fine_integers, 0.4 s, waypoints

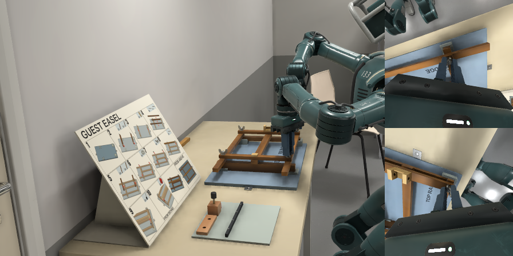R 351 -65 866, 0 0 -100, -85 -53 0, 12. L 354 233 864, -1 0 -100, 51 86 0, 12. Base. Camera 214 1632 1323, 30 -92 -26, -95 -29 -6
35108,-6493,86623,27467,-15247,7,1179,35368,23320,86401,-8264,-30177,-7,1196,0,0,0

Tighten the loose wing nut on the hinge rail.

35117,-6482,86707,23865,-20410,25,0,35572,23354,86421,-14522,-27805,105,31,5,0,-1
